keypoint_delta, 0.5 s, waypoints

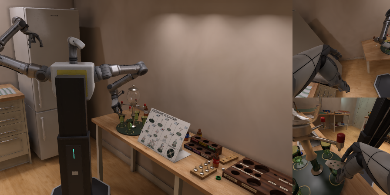R -211 847 2176, 44 89 -10, -24 1 -97, 16, tips 16 27 122, 18 72 124, 7 48 72, -11 45 64. L -937 258 2201, 16 98 -8, -43 0 -90, 99, tips 9 6 133, 26 -109 135, 7 -109 135, -11 -44 72. Base. Camera 1782, 1 30 95, 100 -3 0

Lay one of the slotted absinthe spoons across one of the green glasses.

R500501500499501495501501504t500501500i500499500m500500500r500500500 L500500500498500497502500505t500501500m500500500r500500500 B500500500
